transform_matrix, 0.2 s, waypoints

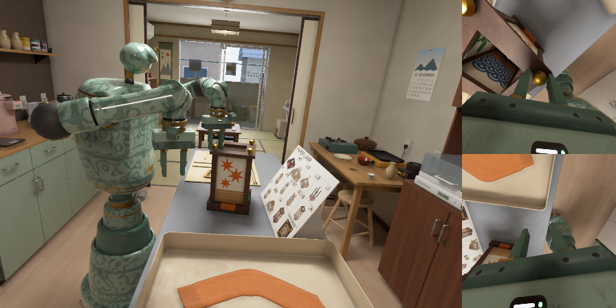R 419 -419 1120, 0 0 -100, -86 -51 0, 40. L 476 -104 1118, 0 0 -100, -80 -60 0, 33. Base. Camera 669 -1091 1405, -12 95 -30, 99 15 7
right matrix: 0.513 -0.858 -0.001 0.419 -0.858 -0.513 0.002 -0.419 -0.002 0.000 -1.000 1.120; gripper: 0.040
left matrix: 0.604 -0.797 -0.001 0.476 -0.797 -0.604 -0.005 -0.104 0.003 0.004 -1.000 1.118; gripper: 0.033
base: 0.000 0.000 0.000

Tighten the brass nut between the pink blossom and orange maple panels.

left matrix: 0.922 -0.388 -0.007 0.475 -0.388 -0.922 -0.001 -0.105 -0.006 0.004 -1.000 1.117
